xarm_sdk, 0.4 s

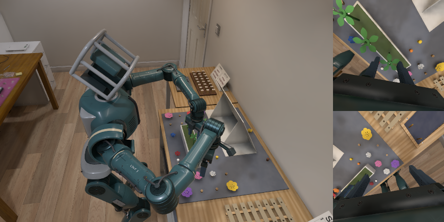R 432 -278 246, 0 0 -100, -50 -87 0, 110. L 452 -25 148, 0 0 -100, 59 -81 0, 48. Base. Camera 174 -807 1000, 12 76 -64, 99 -14 2
right.set_servo_cartesian([431.6, -278.1, 246.1, 180.0, 0.3, -30.1])
right.set_gripper_position(850)
left.set_servo_cartesian([452.5, -25.4, 147.9, 179.8, -0.1, 35.9])
left.set_gripper_position(374)
base.move(0.0, 0.0, 0.0)

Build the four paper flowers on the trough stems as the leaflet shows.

right.set_servo_cartesian([431.5, -278.3, 245.8, 180.0, 0.3, -30.1])
left.set_servo_cartesian([452.5, -25.3, 137.1, 179.9, -0.1, 36.9])
left.set_gripper_position(351)
base.move(-0.2, 0.0, 0.0)
